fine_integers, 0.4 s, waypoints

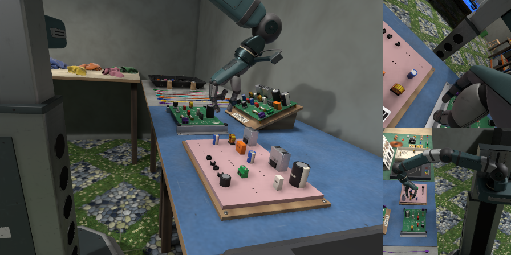R -53 -561 896, 9 -12 -99, 4 99 -12, 9, tips 15 30 124, 15 64 125, 7 43 74. Base. Camera -644 -337 1044, 92 -21 -33, -19 -98 8
-5322,-56101,89645,459,30439,-1851,891,1536,2971,12418,1544,6400,12529,668,4322,7377,0,0,0

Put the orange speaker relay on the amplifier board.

-5335,-56097,89646,439,30451,-1843,931,1495,2953,12353,1525,6442,12535,648,4320,7476,-5550,-38,153
